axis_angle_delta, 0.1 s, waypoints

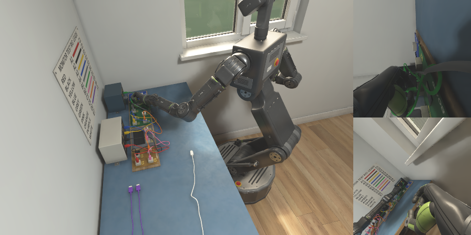R 277 -84 130, 0 100 -9, 100 0 -1, 9, tips 18 30 106, 18 64 108, 7 44 74, -10 40 66, -21 39 60. L 654 453 40, 61 62 -50, -78 58 -23, 0, tips 13 -37 106, 18 -57 110, 7 -45 62, -10 -43 56, -22 -41 51. Base. Camera -429 1079 898, 55 -53 -65, -74 -67 -9

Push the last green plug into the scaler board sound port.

right position: 0.2 0.1 0.0; rotation: -0.65 0.76 0.01 0.1; gripper: 0.9; thumb: 0.0 -0.1 0.0; index: 0.0 0.0 0.0; middle: 0.0 0.0 0.0; ring: 0.0 0.0 0.1; little: 0.0 0.0 -0.1
left position: -0.3 -0.2 -1.0; rotation: 0.92 -0.39 0.10 2.6; thumb: 0.8 -2.2 -1.4; index: 0.6 2.4 -1.9; middle: 0.0 0.0 0.0; ring: 0.0 0.0 0.0; little: 0.0 0.0 0.0
